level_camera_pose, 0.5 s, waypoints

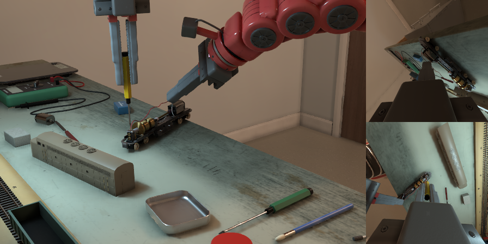R -94 165 714, 0 100 0, -97 1 -23, 10. L -23 231 835, -62 62 48, 1 61 -79, 0. Camera 1140, -1 32 95, 100 3 0
R477541428500600500403501477010 L494558459438562548501561421000

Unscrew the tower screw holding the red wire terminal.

R476542428500600500403501476001 L494558459438563547502561421000
